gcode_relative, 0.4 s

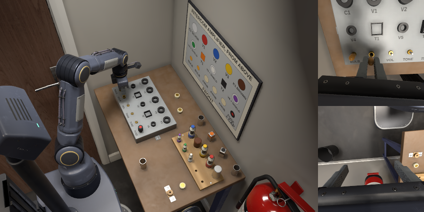R 330 -300 222, 0 0 -100, -3 100 0, 110. L 368 477 99, 0 0 -100, -11 -99 0, 14. Camera 166 -464 1224, 23 56 -80, 92 -39 0

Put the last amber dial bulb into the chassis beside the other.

T2 G91 G1 X1.4 Y-1.9 Z-7.3 A0.0 B0.0 C0.0 S8.4
